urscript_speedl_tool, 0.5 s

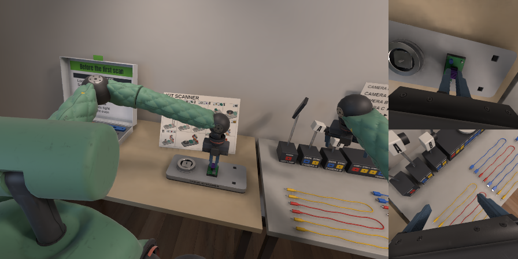R 595 424 646, 41 88 24, 71 -14 -69, 110. L 123 609 747, 0 100 0, 98 0 -21, 13. Base. Camera 679, 3 50 86, 100 -6 0

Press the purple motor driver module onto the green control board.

speedl(in_tool([0.000, 0.001, -0.001, 0.00, 0.00, 0.00]), a=5) # right
rq_move(0) # right
speedl(in_tool([-0.001, 0.000, 0.023, 0.00, 0.00, 0.00]), a=5) # left
rq_move(237) # left
set_base([0.000, 0.000, 0.000])
